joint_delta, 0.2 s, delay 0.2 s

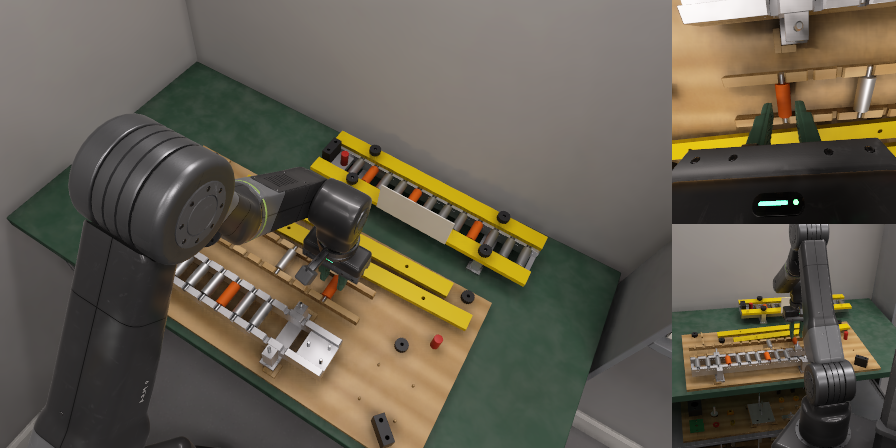R joints 47 47 84 0 49 1, 364 -427 59, 0 0 -100, 74 67 0, 26. Torso joints 445. Base. Camera -32 -258 905, 51 -21 -84, -28 -96 6

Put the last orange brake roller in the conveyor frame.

R499502503500494501500 B500500500
